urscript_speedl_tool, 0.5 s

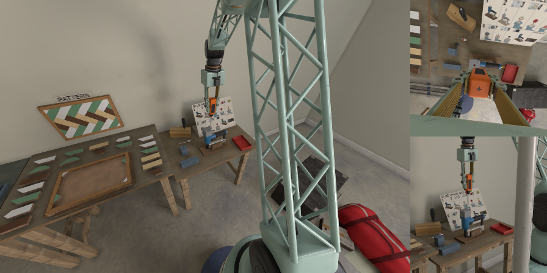R 43 466 822, -1 100 1, 90 0 44, 41. Base. Head -18 41. Camera 867, 0 66 75, 100 0 0

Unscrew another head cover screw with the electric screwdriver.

speedl(in_tool([-0.027, 0.001, 0.021, 0.00, 0.00, 0.00]), a=5)
rq_move(209)
set_base([0.000, 0.000, 0.000])
set_head([0.00, 0.00])
